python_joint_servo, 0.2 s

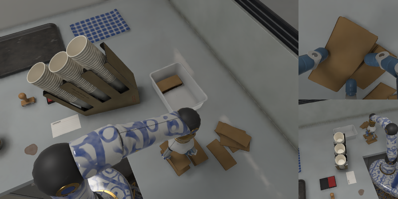R joints -15 7 -54 112 6 65 -7, 357 -211 82, -1 0 -100, 83 -56 -1, 55, tips 0 -41 147, 26 20 145, -26 20 145. Torso joints 461. Base. Camera 114 -208 831, 48 20 -86, 35 -94 -3
arm.servo_j([-0.270, 0.124, -0.947, 1.955, 0.104, 1.129, -0.130])
arm.gripper.move(0.055)
arm.move_thumb(0.000, -0.041, 0.147)
arm.move_index(0.026, 0.020, 0.145)
arm.move_middle(-0.026, 0.020, 0.145)
torso.move(0.461)
base.move(0.000, 0.000, 0.000)

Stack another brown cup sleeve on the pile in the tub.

arm.servo_j([-0.277, 0.139, -0.913, 1.831, 0.115, 1.244, -0.185])
arm.gripper.move(0.040)
arm.move_thumb(0.000, -0.029, 0.144)
arm.move_index(0.021, 0.012, 0.143)
arm.move_middle(-0.020, 0.012, 0.142)
